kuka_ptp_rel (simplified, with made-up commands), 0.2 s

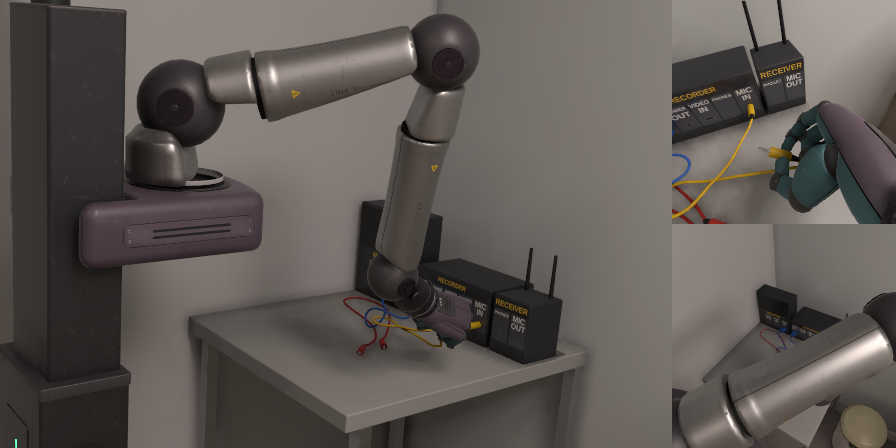R joints 36 75 17 109 -28 -48 39, 548 -37 60, 38 58 -72, 84 -55 -1, 1, tips 18 35 106, 18 56 108, 6 45 62, -10 43 56, -22 42 51. Torso joints 829. Base. Camera -484 -1042 556, 60 77 -22, 79 -60 7

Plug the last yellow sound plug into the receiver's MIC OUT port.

PTP_REL {A1 -3.24, A2 -1.32, A3 0.24, A4 0.01, A5 12.51, A6 0.78, A7 -1.16}
GRIP(0.0)
SET_index({index_x 0.0, index_y -0.3, index_z -1.3})
